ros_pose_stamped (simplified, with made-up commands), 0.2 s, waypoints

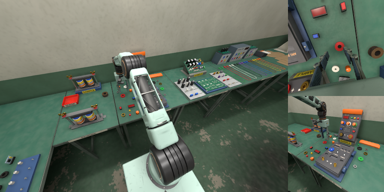R 683 32 75, -2 0 -100, 3 100 0, 60. Base. Camera -5 105 682, 64 -26 -72, -37 -93 0
pose: {position: {x: 0.6827, y: 0.0322, z: 0.0746}, orientation: {x: -0.014, y: -1.000, z: 0.000, w: 0.008}}
gripper: {position: 0.0599}
base: {forward: 0.0000, left: 0.0000, turn_left: 0.000}

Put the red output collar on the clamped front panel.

pose: {position: {x: 0.6816, y: 0.0455, z: 0.0586}, orientation: {x: -0.023, y: -1.000, z: 0.000, w: 0.006}}
